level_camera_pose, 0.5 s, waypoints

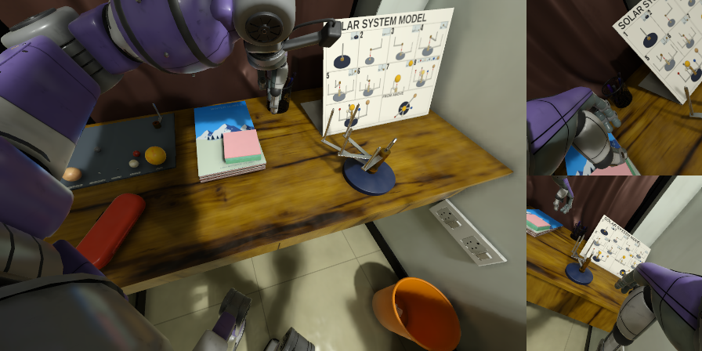R 431 217 2, -2 97 26, -9 -26 96, 96, tips 15 -12 123, 21 106 124, 4 106 125, -13 107 122. L 25 242 377, 2 100 1, -5 1 -100, 33, tips 15 -23 124, 24 -71 126, 6 -71 125, -10 -40 66. Base. Head 30 55. Camera 418, 0 82 57, 100 0 0
R608554250498597526491474596096t500500500i500500500m500500500r500500500 L506561344502600501495501400033t500500500i500500500m500500500r500500500 B500500500 E500500

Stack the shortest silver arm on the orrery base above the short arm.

L459561358501600501538501407034
